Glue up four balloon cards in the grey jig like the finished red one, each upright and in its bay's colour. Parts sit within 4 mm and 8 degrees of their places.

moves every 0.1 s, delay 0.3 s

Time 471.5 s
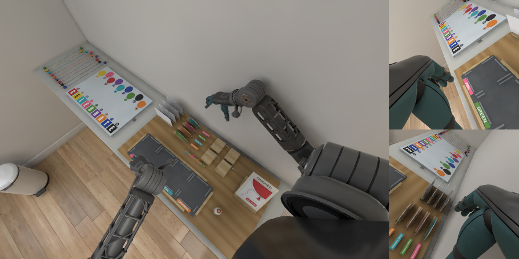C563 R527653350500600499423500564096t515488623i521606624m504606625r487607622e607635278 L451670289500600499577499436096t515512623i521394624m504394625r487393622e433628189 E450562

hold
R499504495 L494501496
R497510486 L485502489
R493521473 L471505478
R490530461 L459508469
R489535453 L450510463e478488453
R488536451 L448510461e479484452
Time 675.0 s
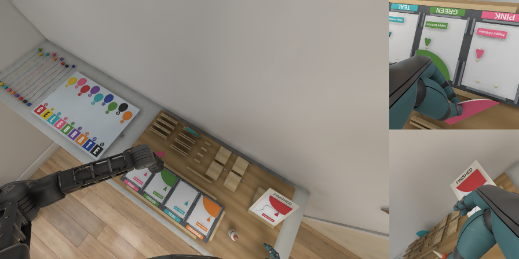C569 R560681186427513567568502573096t516488623i524606624m506606626r490540566e621608168 L450694286494577563480437575000t515459625i516445626m507456568r490459561e379612241 E503569

L474508484511536503500
L481513489508526502500
L489516494505514501500
L496511498502506500500
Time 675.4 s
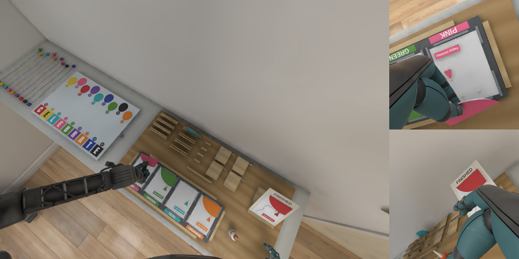C569 R560681186427513567568502573096t516488623i524606624m506606626r490540566e621608168 L440695279530565569523424561000t515459624i516445626m507456568r490459561e366599231 E503569

hold
L500501500500500500500
hold
hold
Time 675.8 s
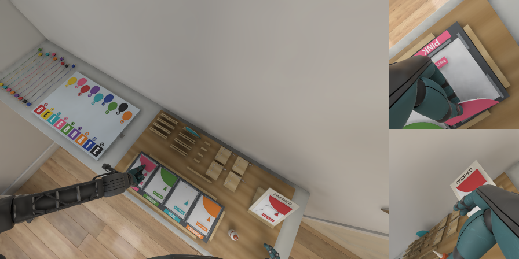C569 R560681186427513567568502573096t516488623i524606624m506606626r490540566e621608168 L436699276543562566534421551000t515459624i516445626m507456568r490459561e363595227 E503569

L501502502499498500500
L503505503498496499500
L505508504497495499500
L504508504497495499500
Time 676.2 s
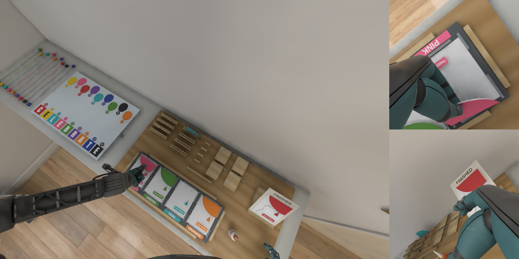C569 R560681186427513567568502573096t516488623i524606624m506606626r490540566e621608168 L436700276542562566534421551000t515459624i516445626m507456568r490459561e363595227 E503569

L502506503498496499500
L501505502
hold
hold
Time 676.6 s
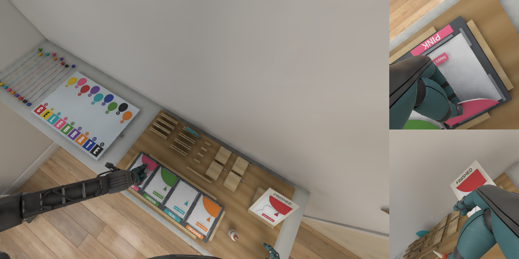C569 R560681186427513567568502573096t516488623i524606624m506606626r490540566e621608168 L437703278539563567530423556000t515459624i516445626m507456568r490459561e365598229 E503569

hold
L501498502495500503500t501496499i501504499
L502496505489500507500t500499500i500501500
L504496507484500510500t500501500i500499500
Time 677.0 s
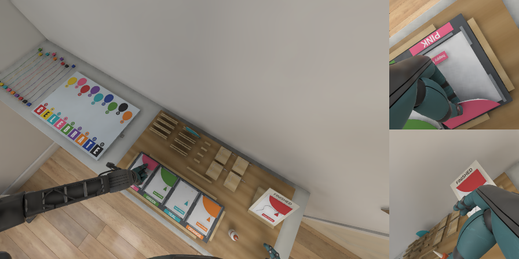C569 R560681186427513567568502573096t516488623i524606624m506606626r490540566e621608168 L438704278539563567529423557000t515459624i516445626m507456568r490459561e366599229 E503569

L504500506480500512500t500503500i499497500
L503503505478500514500t500505500i499495500
L503504505479500514500t500518500i499484499m500500502r500501502
L502505503482500512500t500515499i499487499r500501504
